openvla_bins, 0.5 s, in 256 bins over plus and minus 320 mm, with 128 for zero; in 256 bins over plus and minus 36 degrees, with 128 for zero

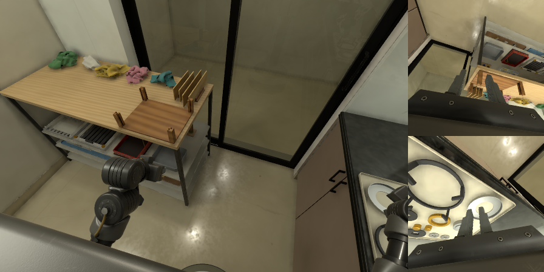R 673 256 647, 34 45 83, -46 -69 56, 15. L -172 117 667, 14 12 98, -97 -18 16, 44. Base. Camera 770, 0 -65 -76

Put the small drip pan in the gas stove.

163 132 135 121 153 170 34 128 128 128 128 128 128 102 128 128 128
